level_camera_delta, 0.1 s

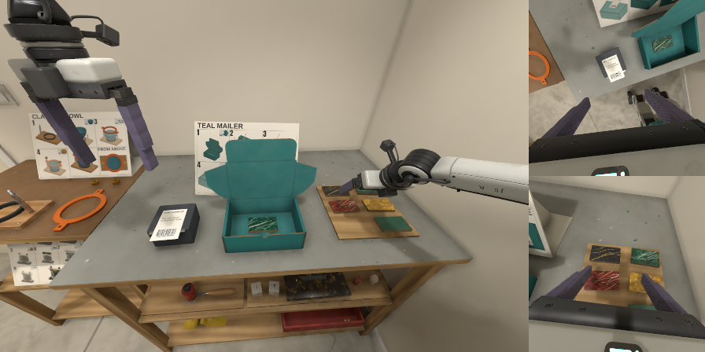R 341 419 490, 1 79 61, 100 -1 -2, 117. L -285 181 304, 0 100 0, 99 0 -13, 128. Base. Head 8 36. Camera 514, 0 59 81, 100 0 0

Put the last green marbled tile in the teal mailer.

R540509534506501500500 L500500500 B500500500
